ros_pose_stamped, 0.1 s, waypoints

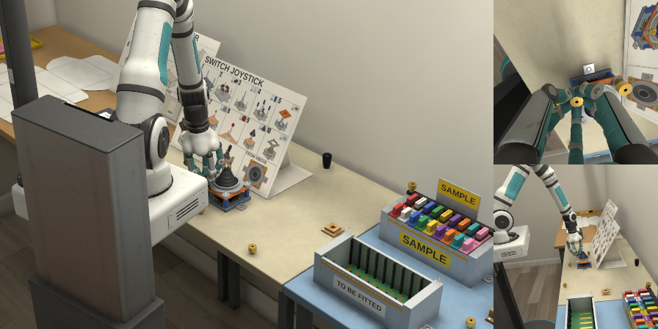R 449 136 875, 6 -9 -99, 21 -97 10, 15, tips 0 -14 146, 13 -9 146, 13 10 147, -8 13 146, -14 0 146. Base. Camera -980 -1042 2034, 69 50 -52, 59 -81 0
pose: {position: {x: 0.4487, y: 0.1364, z: 0.8752}, orientation: {x: 0.993, y: 0.106, z: 0.023, w: 0.046}}
gripper: {position: 0.0146}
thumb: {thumb_x: 0.0000, thumb_y: -0.0144, thumb_z: 0.1458}
index: {index_x: 0.0135, index_y: -0.0088, index_z: 0.1461}
middle: {middle_x: 0.0128, middle_y: 0.0102, middle_z: 0.1471}
ring: {ring_x: -0.0078, ring_y: 0.0130, ring_z: 0.1460}
little: {little_x: -0.0140, little_y: 0.0003, little_z: 0.1461}
base: {forward: 0.0000, left: 0.0000, turn_left: 0.000}

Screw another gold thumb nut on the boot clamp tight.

pose: {position: {x: 0.4499, y: 0.1370, z: 0.8755}, orientation: {x: 0.993, y: 0.103, z: 0.024, w: 0.046}}
gripper: {position: 0.0021}
thumb: {thumb_x: 0.0000, thumb_y: -0.0155, thumb_z: 0.1458}
index: {index_x: 0.0136, index_y: -0.0098, index_z: 0.1461}
middle: {middle_x: 0.0129, middle_y: 0.0112, middle_z: 0.1471}
ring: {ring_x: -0.0078, ring_y: 0.0140, ring_z: 0.1460}
little: {little_x: -0.0141, little_y: 0.0010, little_z: 0.1462}
base: {forward: 0.0000, left: -0.0002, turn_left: 0.000}
